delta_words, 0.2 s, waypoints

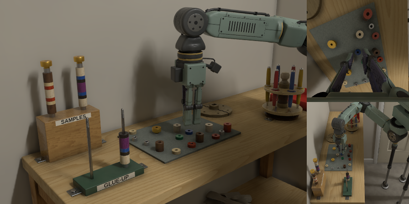R 88 318 869, 0 100 0, 31 0 -95, 25. Camera 374, -1 30 95, 100 2 0

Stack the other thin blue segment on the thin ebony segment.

R down 2
